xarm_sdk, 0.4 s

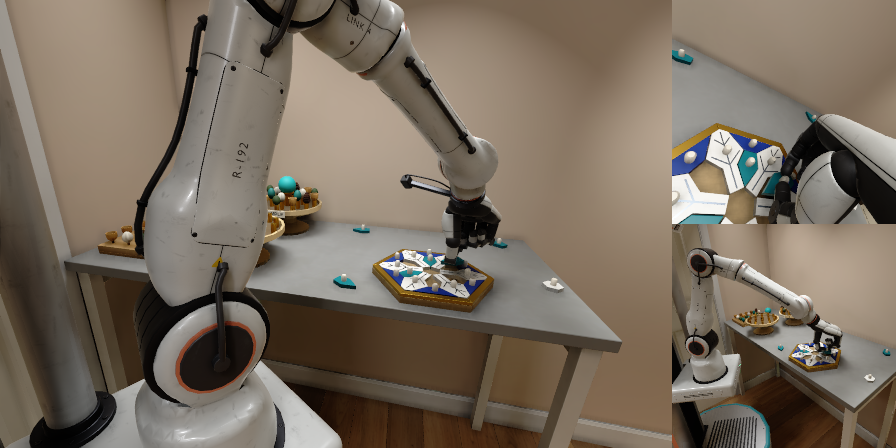R 655 -27 47, 4 1 -100, 98 18 4, 0, tips 24 50 155, 26 81 157, 9 62 101, -14 57 89, -30 56 81. Base. Camera -46 -300 361, 68 66 -32, 70 -71 3
arm.set_servo_cartesian([654.6, -27.4, 46.9, 177.6, -0.1, 100.2])
arm.set_gripper_position(1)
arm.move_thumb(24.0, 49.8, 154.5)
arm.move_index(25.8, 80.8, 156.9)
arm.move_middle(9.1, 61.8, 100.8)
arm.move_ring(-13.8, 57.3, 89.5)
arm.move_little(-30.5, 56.4, 80.9)
base.move(0.0, 0.0, 0.0)

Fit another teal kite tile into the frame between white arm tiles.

arm.set_servo_cartesian([654.5, -26.9, 39.9, 177.6, -0.6, 100.2])
arm.set_gripper_position(3)
arm.move_thumb(24.2, 50.7, 154.0)
arm.move_index(25.9, 80.1, 156.3)
arm.move_middle(9.0, 61.7, 101.4)
arm.move_ring(-14.2, 57.4, 89.9)
arm.move_little(-30.1, 56.4, 81.5)
base.move(-0.2, 0.0, 0.0)
